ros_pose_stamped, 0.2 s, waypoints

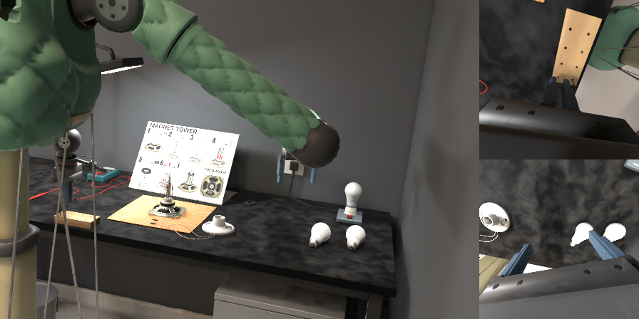R 672 -611 201, 0 0 -100, 47 -88 0, 110. L 472 136 69, 0 0 -100, -100 2 0, 12. Base. Camera -1024 -777 659, 95 21 -23, 23 -97 8
right_pose: {position: {x: 0.6718, y: -0.6106, z: 0.2005}, orientation: {x: 0.970, y: 0.241, z: 0.000, w: 0.001}}
right_gripper: {position: 0.1100}
left_pose: {position: {x: 0.4725, y: 0.1360, z: 0.0692}, orientation: {x: 0.701, y: -0.713, z: -0.001, w: 0.001}}
left_gripper: {position: 0.0119}
base: {forward: 0.0000, left: 0.0000, turn_left: 0.000}

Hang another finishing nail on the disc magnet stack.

right_pose: {position: {x: 0.6718, y: -0.6105, z: 0.2006}, orientation: {x: 0.970, y: 0.241, z: 0.000, w: 0.001}}
left_pose: {position: {x: 0.4724, y: 0.1360, z: 0.0691}, orientation: {x: 0.701, y: -0.713, z: -0.001, w: 0.001}}
left_gripper: {position: 0.0045}
base: {forward: 0.0001, left: -0.0001, turn_left: 0.000}
